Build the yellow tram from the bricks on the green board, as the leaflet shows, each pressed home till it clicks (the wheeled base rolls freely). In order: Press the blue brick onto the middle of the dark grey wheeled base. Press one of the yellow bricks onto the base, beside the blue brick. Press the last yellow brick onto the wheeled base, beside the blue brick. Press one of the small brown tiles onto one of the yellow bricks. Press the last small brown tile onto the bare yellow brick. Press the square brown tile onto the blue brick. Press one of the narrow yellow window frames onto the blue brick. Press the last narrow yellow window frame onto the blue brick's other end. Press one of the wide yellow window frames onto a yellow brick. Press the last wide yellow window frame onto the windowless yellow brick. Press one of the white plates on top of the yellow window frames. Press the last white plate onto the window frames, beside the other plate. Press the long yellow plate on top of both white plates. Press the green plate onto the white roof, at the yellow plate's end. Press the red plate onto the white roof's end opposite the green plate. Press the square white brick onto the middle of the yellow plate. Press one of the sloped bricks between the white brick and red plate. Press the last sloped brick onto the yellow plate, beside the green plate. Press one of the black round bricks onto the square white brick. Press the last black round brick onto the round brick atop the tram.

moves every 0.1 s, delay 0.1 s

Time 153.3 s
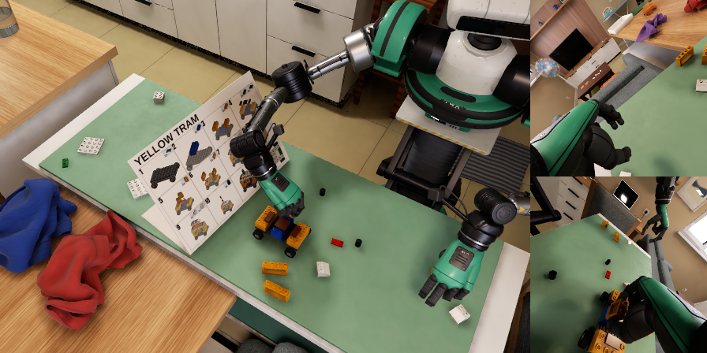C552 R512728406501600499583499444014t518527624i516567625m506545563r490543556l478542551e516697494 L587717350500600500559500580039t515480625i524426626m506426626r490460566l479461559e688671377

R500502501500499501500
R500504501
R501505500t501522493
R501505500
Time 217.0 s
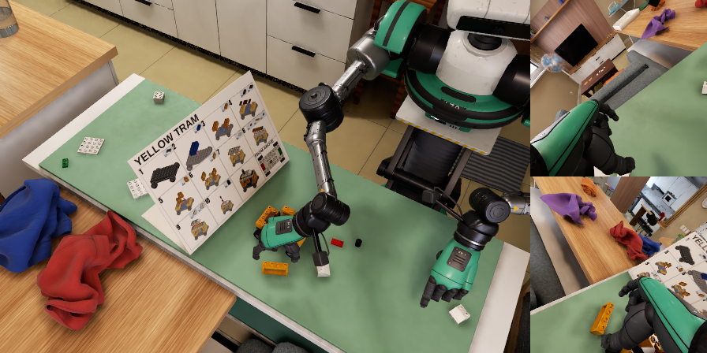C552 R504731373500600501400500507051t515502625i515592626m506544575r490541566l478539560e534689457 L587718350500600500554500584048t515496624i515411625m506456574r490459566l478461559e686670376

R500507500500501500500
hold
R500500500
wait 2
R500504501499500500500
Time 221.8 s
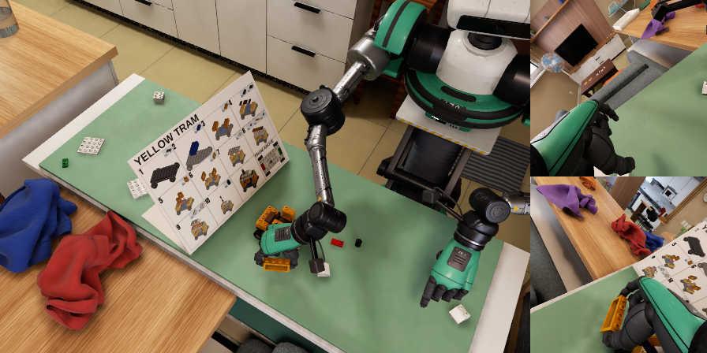C552 R504738374500600500400500507040t516507625i516579625m506545563r490543556l478542551e535692458 L587718350500600500554500584047t515496624i515411625m506456574r490459566l478461559e686670376

Lt556443478i507460483m497446551r497477547l497493530
Lt539426460i509459476m498403530r493425549l487458544
Lt503428453i507475484m500402495r493395514l478424524
Lt484453469i504490492r495417486l483429500
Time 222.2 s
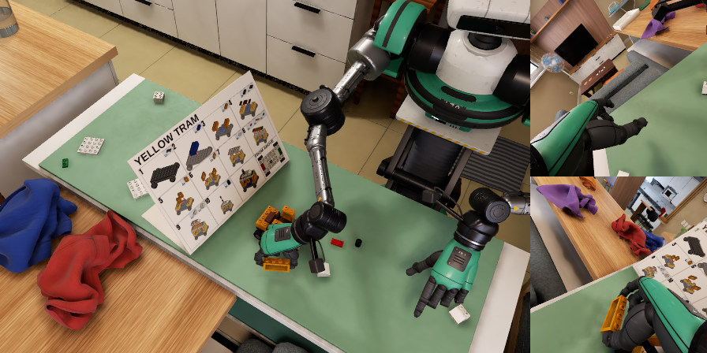C552 R504738374500600500400500507040t516507625i516579625m506545563r490543556l478542551e535692458 L587718350500600500554500584041t576432598i523367606m504386626r485417621l470442600e686670376

Lt490480486i502494494m501488492r500471486l493464490
Lt496498500i498506506m500507505r500498497l500489493
Lt497515510i492535523m499547520r501526515l501505503
Lt486528514i490570528m500587500r503567511l507538511
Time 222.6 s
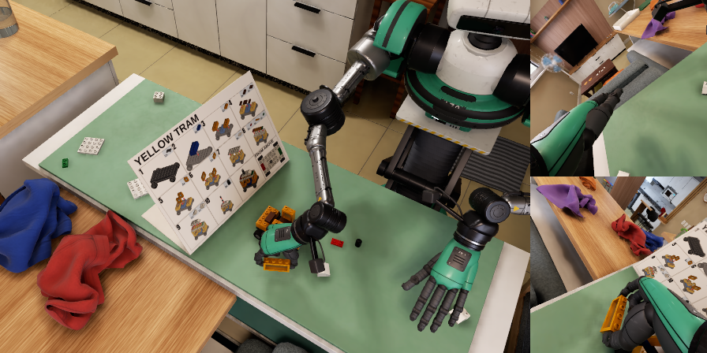C552 R504738374500600500400500507040t516507625i516579625m506545563r490543556l478542551e535692458 L587718350500600500554500584025t562401577i525363604m505358612r483364605l459385593e686670376

Lt474540508i494580516m501589468r506592478l516571491
Lt467542495i499555503m502558454r506572453l516565468
Lt475529492i501524497r504531452l519535460
Lt486515493r501505476l508507476
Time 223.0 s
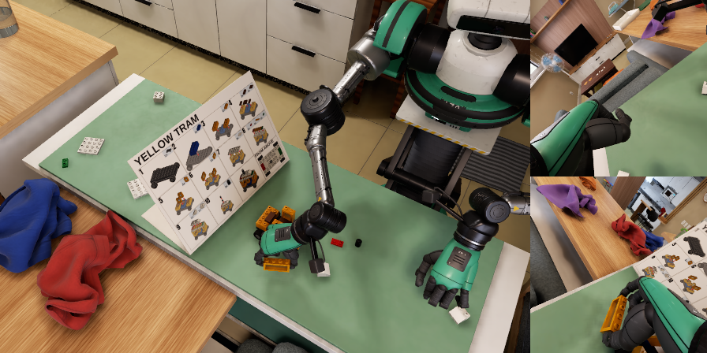C552 R504738374500600500400500507040t516507625i516579625m506545563r490543556l478542551e535692458 L587718350500600500554500584000t532444585i517445627m505454585r489459582l475458578e686670376

Lt494505497i500504499m501501493r500500492l501501489
R500498501 L499500501t498502499i500504499r500500497
R500492502500499500500 L493500506498502501500t498502499i500503499m500500496l500499496
R500484503500496500500 L484499511496504503500i500502499l500500498
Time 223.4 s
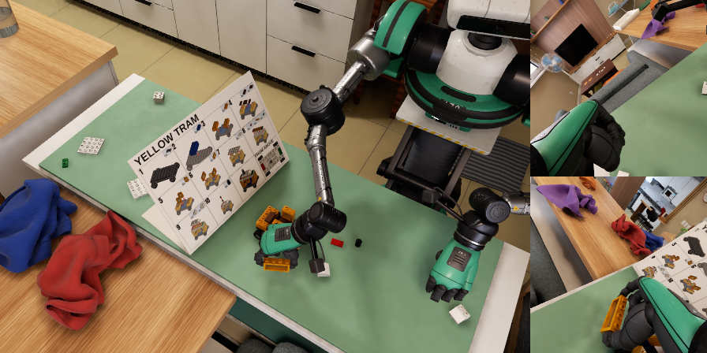C552 R504737374500600500400500507040t516507625i516579625m506545563r490543556l478542551e534692459 L586718350500600499554501584000t523454581i517450625m507456575r490460567l478461561e686670376

R499478506500491499500 L474499518494506505500t498501499
R497475510500487499500 L467498523492507506500e481500498
R497474514500484500500 L462498527491509506500i500502500e476500499
R497474516500483500500 L460498528491510507500e474504500
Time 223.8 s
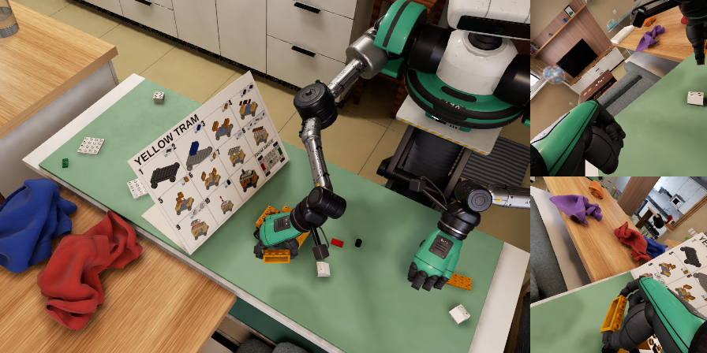C552 R504728377500600500400500492040t516507625i516579625m506545563r490543556l478542551e527690466 L574718358492599490562513578000t521456580i517452624m506456574r490460566l478461559e678671376

R496474517500483500500 L460499528491509508500e474507501
R496477519501482500500 L461500527492509509500i500499500e475508501
R495479522500482499500e481493532 L460499527492510509500e474508503
R495484525500483499500 L461499527492510509500e474509504
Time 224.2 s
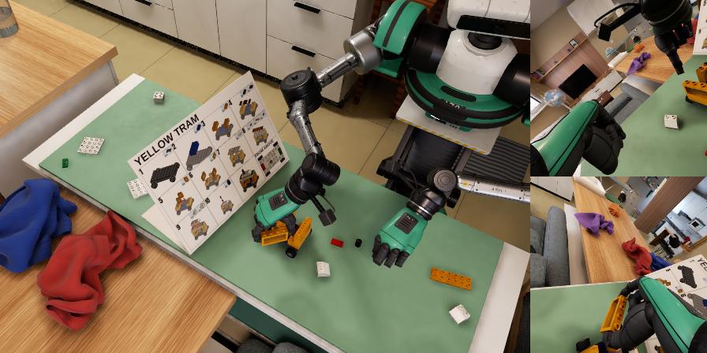C552 R502718385500600500406500466040t516507625i516579625m506545563r490543556l478542551e518688479 L556717369479596480570530565000t521456580i517453624m506456574r490460566l478461559e666674376

R494488527500483500500 L460498528492509510500e474510506
R494494529501482500500 L461500527493509510500e473512507
R493497529500482499500 L461499527493510510500e474512509
R493503529500483499500 L461501525494510510500e474513510
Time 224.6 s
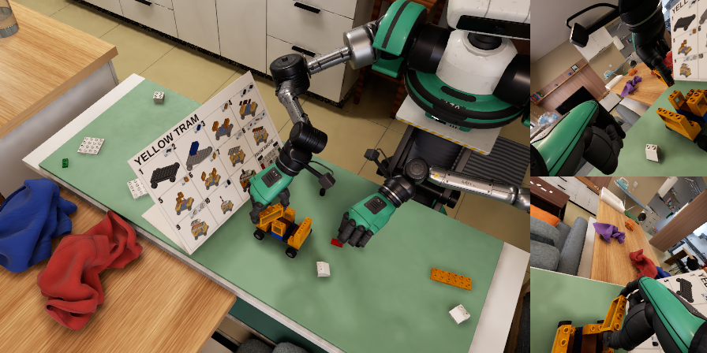C552 R499713397500600500418500443040t516507625i516579625m506545563r490543556l478542551e512687496 L538717381463589473573546551000t521456580i517452624m506456574r490460566l478461559e654679379

R494509526500483500500 L464503523494509510500e476514511
R495518522501483500500 L470507520495507509500e480516511
R497521515500484499500 L481510513497505506500
R499522508500487499500 L491512506499502503500
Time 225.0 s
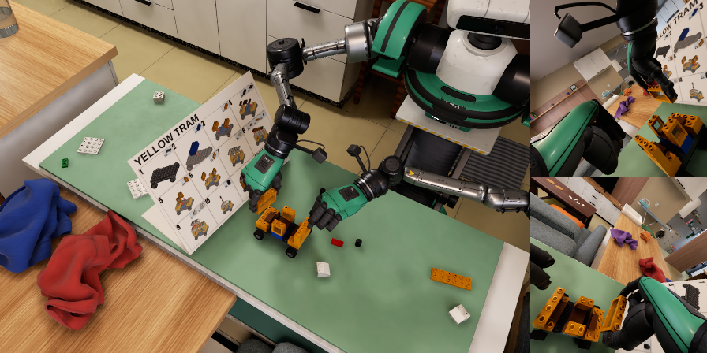C552 R497719407500600501435500424040t516507625i516579625m506545563r490543556l478542551e511686511 L523718390448581472572559537000t521456580i517452624m506456574r490460566l478461559e645684384

R500519503500491500500 L497507501500501502500
R500515500 L499502500
R500509500500499500500
hold
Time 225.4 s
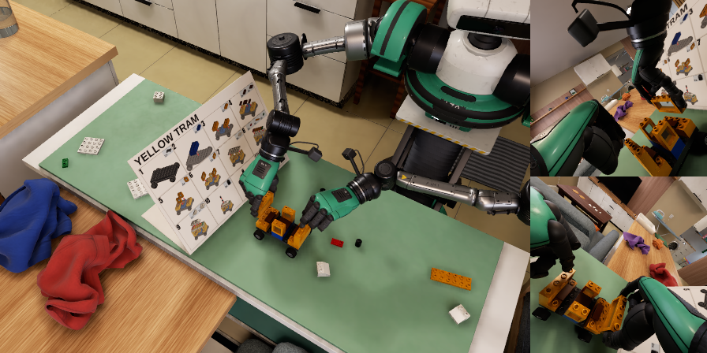C552 R497726408500600501444500417040t516507625i516579625m506545563r490543556l478542551e512687514 L521721391446580473571560536000t521456580i517452624m506456574r490460566l478461559e645686384

hold
hold
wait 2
R500499499
hold
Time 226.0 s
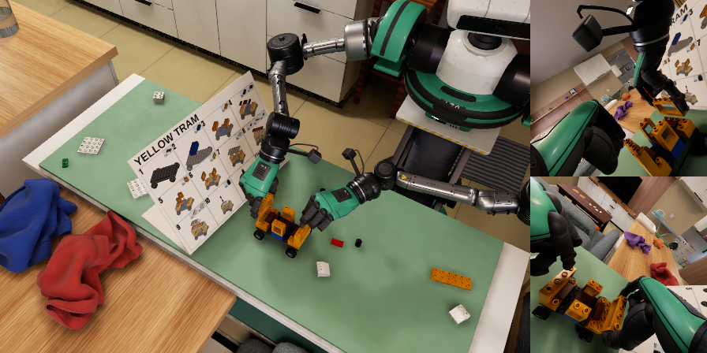C552 R496727408500600501444500417040t516507625i516579625m506545563r490543556l478542551e512688514 L521721391446580473571560536000t521456580i517452624m506456574r490460566l478461559e645686384

R500499500
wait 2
R501500500499499500500
R502502500499497499500
R502503500499497499500
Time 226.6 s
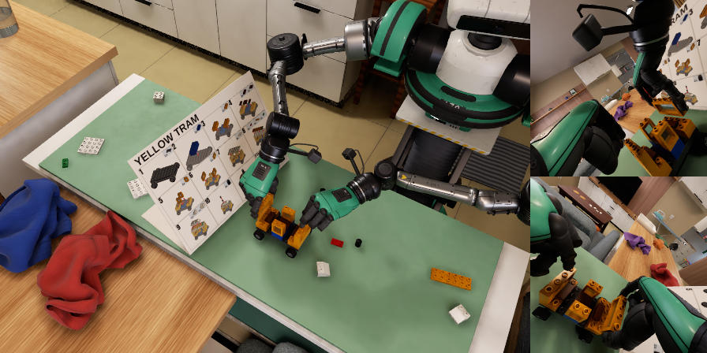C552 R497727408501600500446500416040t516507625i516579625m506545563r490543556l478542551e512688514 L521721391446580473571560536000t521456580i517452624m506456574r490460566l478461559e645686384

R501505501
R500505500
R500504500
R500502500
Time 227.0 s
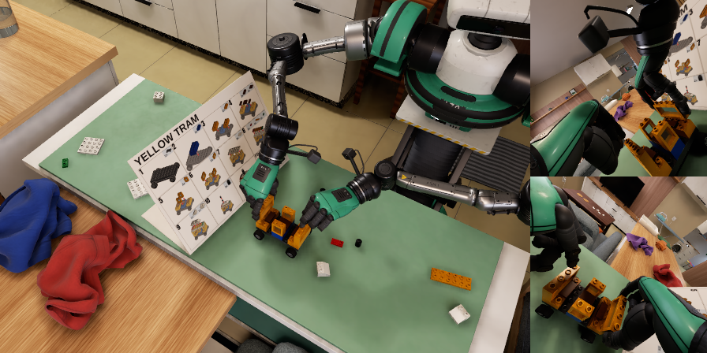C552 R497729408501600499447500415040t516507625i516579625m506545563r490543556l478542551e512688515 L521721391446580473571560536000t521456580i517452624m506456574r490460566l478461559e645686384

R500502501
R500502501
hold
R501501500
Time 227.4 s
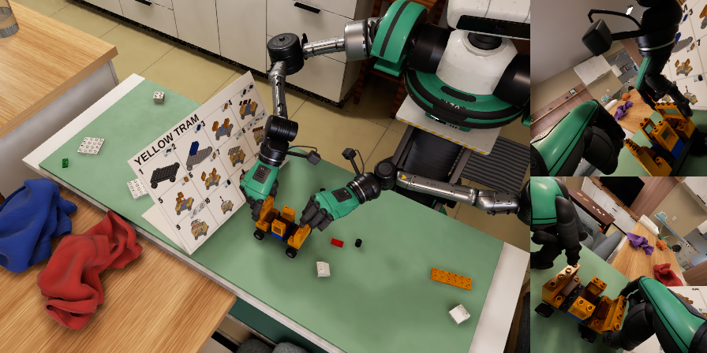C552 R497730408501600499447500415040t516507625i516579625m506545563r490543556l478542551e512688515 L521721391446580473571560536000t521456580i517452624m506456574r490460566l478461559e645686384

R501502500
R500502500
R500500500
hold
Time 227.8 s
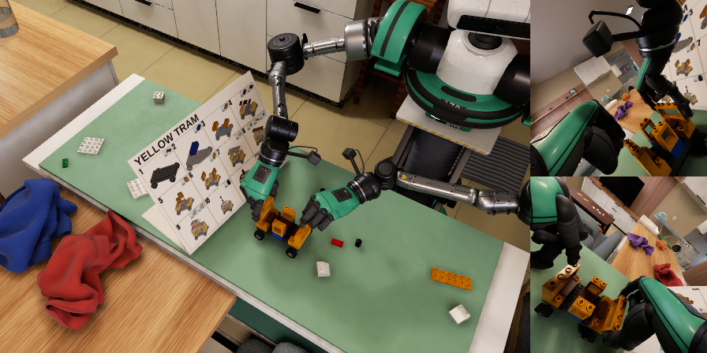C552 R497730408501600499447500415040t516507625i516579625m506545563r490543556l478542551e512688515 L521721391446580473571561536000t521456580i517452624m506456574r490460566l478461559e645686384

hold
hold
hold
hold
R500498500
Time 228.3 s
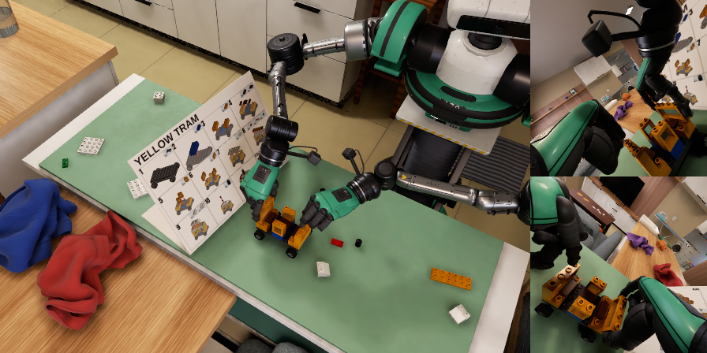C552 R497730408501600499447500415040t516507625i516579625m506545563r490543556l478542551e512688515 L521721391446580473571560536000t521456580i517452624m506456574r490460566l478461559e645686384

hold
R501498498500499500500
R502498497
R502499498
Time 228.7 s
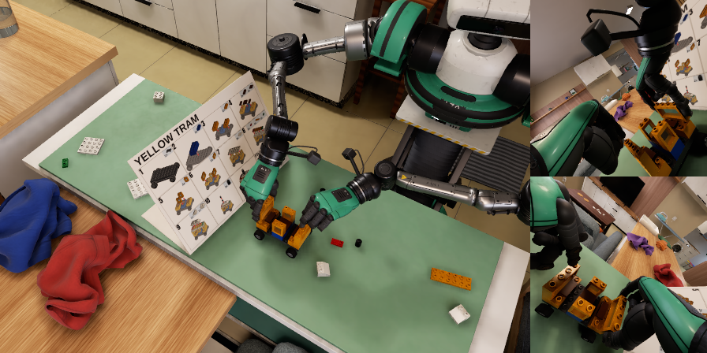C552 R497729408501600499448500415040t516507625i516579625m506545563r490543556l478542551e512688514 L521721391446580473571560536000t521456580i517452624m506456574r490460566l478461559e645686384

hold
R501502500
R500503500
R500503499
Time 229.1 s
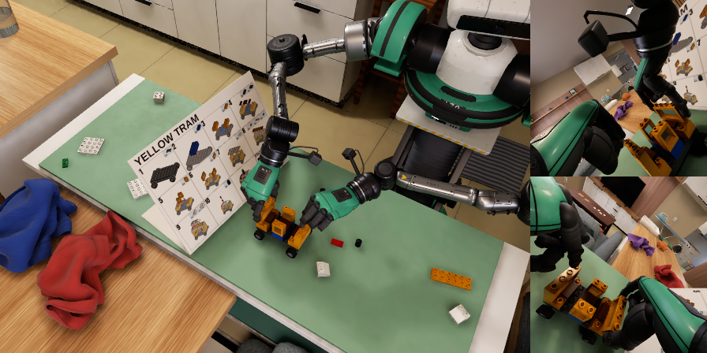C552 R498730407501600499448500415040t516506625i516579625m506545563r490543556l478542551e512689514 L521721391446580473571560536000t521456580i517452624m506456574r490460566l478461559e645686384

R499502499
R499502498
hold
Ri501479496
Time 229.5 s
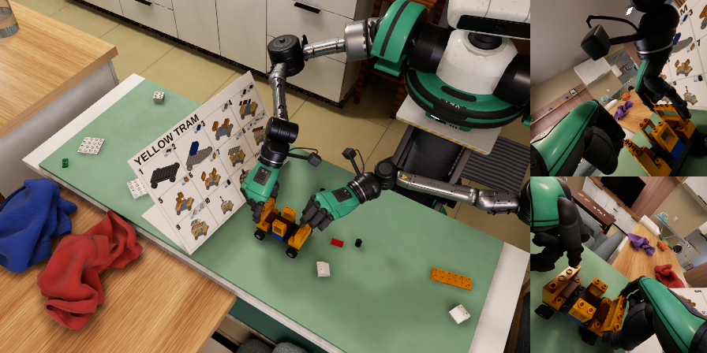C552 R498730407501600499448500415041t516506625i515578625m506545563r490543556l478542551e512689513 L521721391446580473571561536000t521456580i517452624m506456574r490460566l478461559e645686384

R500501501
hold
hold
hold
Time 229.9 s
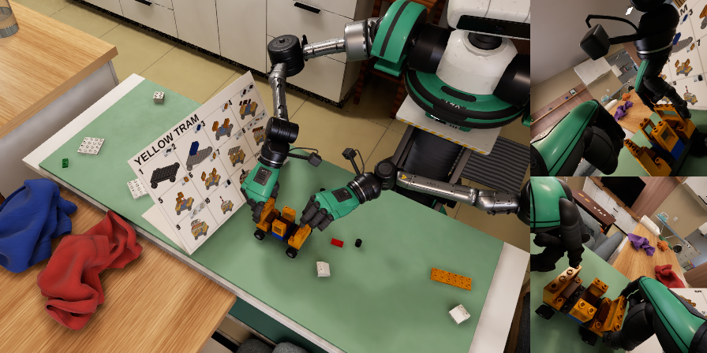C552 R498730407501600499448500415041t515506625i514579625m506545563r490543556l478542551e512689514 L521721391446580473571560536000t521456580i517452624m506456574r490460566l478461559e645686384

hold
L501502501
L502504502
L501504502
L500504501
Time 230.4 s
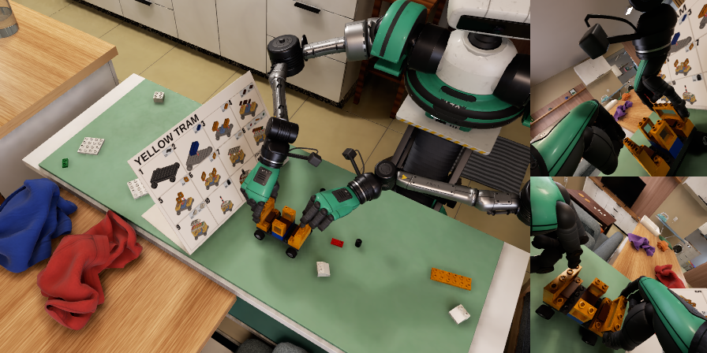C552 R498730407501600499448500415041t515506625i514579625m506545563r490543556l478542551e512689514 L522722392446580473571561536000t521456580i517452624m506456574r490460566l478461559e645687385

L500503500
L500503500
L500502500
L500502500
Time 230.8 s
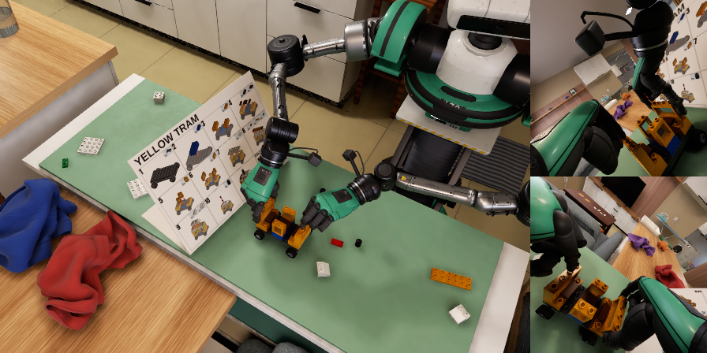C552 R498730407501600499448500415041t515506625i514579625m506545563r490543556l478542551e512689514 L522723392446580473571560536000t521456580i517452624m506456574r490460566l478461559e645688385

L500502500
Rt501525497 L500502500
L500502500
L500502500
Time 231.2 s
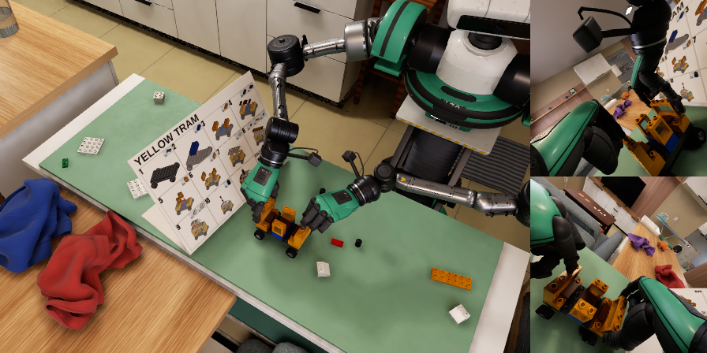C552 R498730407501600499448500415040t515506625i514579625m506545563r490543556l478542551e512689514 L522724392446580473571560536000t521456580i517452624m506456574r490460566l478461559e645689385

L500502500
L500502500i499496502
L500503500
R500500500 L500500500i499497501
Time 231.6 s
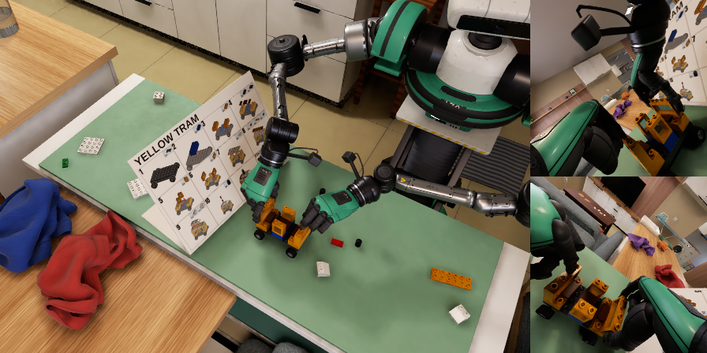C552 R498730407501600499448500415040t515506624i514579625m506545563r490543556l478542551e512689514 L522725392446580473571561536000t521456580i517450625m506456574r490460566l478461559e645689385

Li500501500
hold
hold
Li501505498
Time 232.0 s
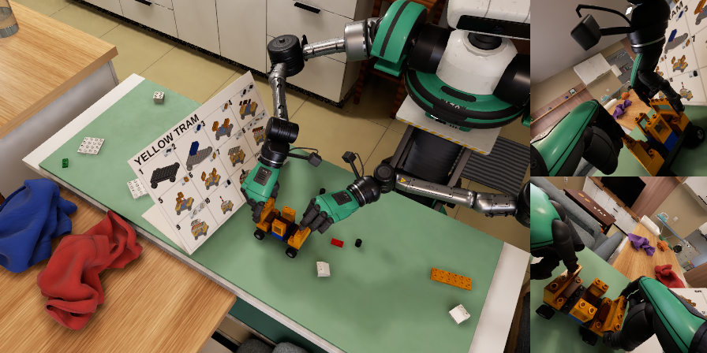C552 R498730407501600499448500415040t515506624i514579625m506545563r490543556l478542551e512689514 L522725392446580473571561536000t521456580i517449625m506456574r490460566l478461559e645689385

Li501506498
Rt500525497i504478496
R500501500t500527497i504476496 Li501505498
R500502500i504475495 L499502500
R500504500t500528497
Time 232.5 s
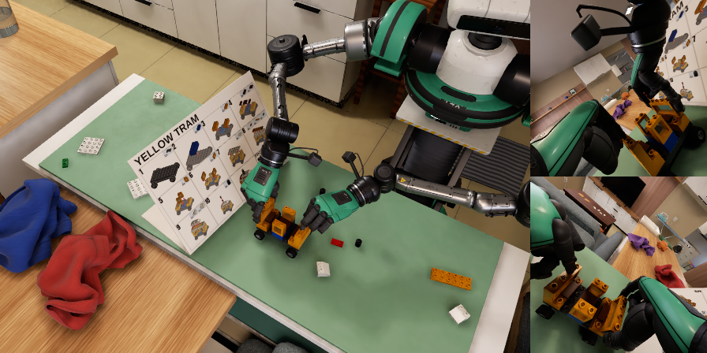C552 R498730407501600499447500415040t515507624i515579625m506545563r490543556l478542551e512689514 L522725392446580473571561536000t521456580i517453624m506456574r490460566l478461559e645689385

R500507500 Li501505498
R500509500 Li500504499
R500511500
R500512500 Li501505498
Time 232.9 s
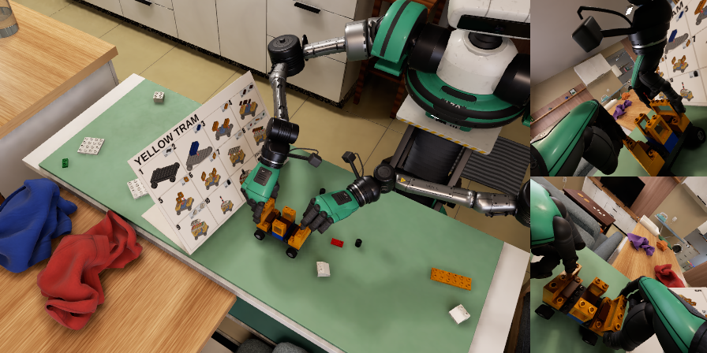C552 R498731407501600499447499415040t515507624i516579625m506545563r490543556l478542551e512689514 L522725392446579473571561536000t521456580i517453624m506456574r490460566l478461559e645689385

R500514500 Li500502499
R500514500 Li500501499
Li500502499
Rt502527497
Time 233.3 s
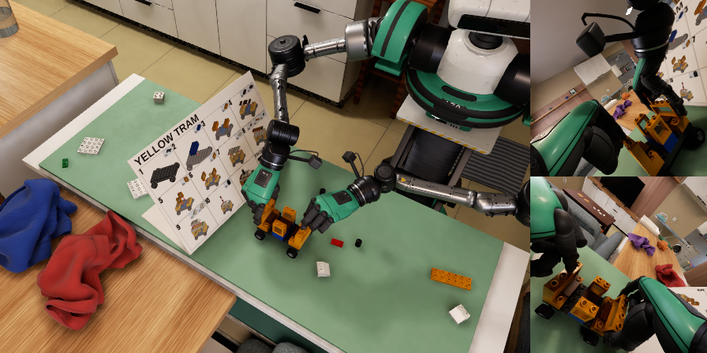C552 R498732407501600498447499415040t514506624i516579625m506545563r490543556l478542551e512690514 L522725392446579473571561536000t521456580i517454624m506456574r490460566l478461559e645689385

Li500502499
Li500503499
R500506500 Li501504499
R500498500t502526498i502477496
